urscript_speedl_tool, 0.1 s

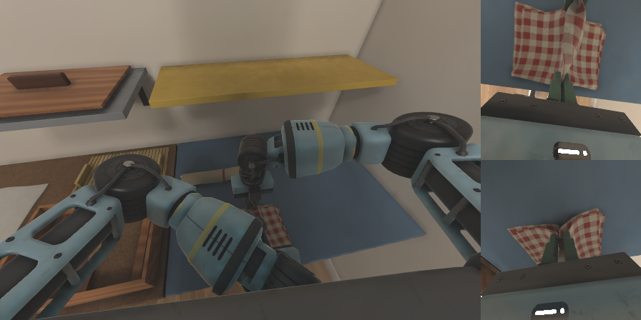R 34 489 263, 2 99 -11, 98 0 18, 13. L 57 487 128, -7 88 47, 99 0 15, 3. Base. Head -6 47. Camera 549, 0 73 68, 100 0 0

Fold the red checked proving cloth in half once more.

speedl(in_tool([-0.002, 0.000, -0.014, 0.00, 0.00, 0.00]), a=5) # right
rq_move(240) # right
speedl(in_tool([0.008, 0.005, -0.011, 0.00, 0.00, 0.00]), a=5) # left
rq_move(255) # left
set_base([0.000, 0.000, 0.00])
set_head([0.00, 0.00])
